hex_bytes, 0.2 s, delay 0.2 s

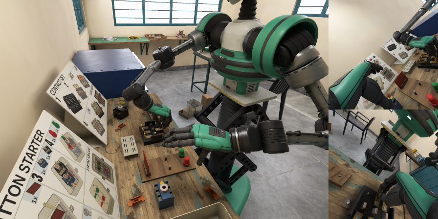R 1 454 639, 9 99 4, 96 -10 26, 0, tips 15 40 124, 24 52 125, 6 54 125, -10 43 56, -22 42 51. L 64 347 366, -52 84 14, 81 54 -23, 96, tips 15 12 123, 21 -106 124, 4 -106 125, -13 -107 122, -28 -104 102. Base. Camera 504, 1 50 86, 100 -2 0

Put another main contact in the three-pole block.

800800800800800800FFF8007E281180280C805800800800800800800800800800800800800800800800000800800800800800800800800800800800800800800800800800800
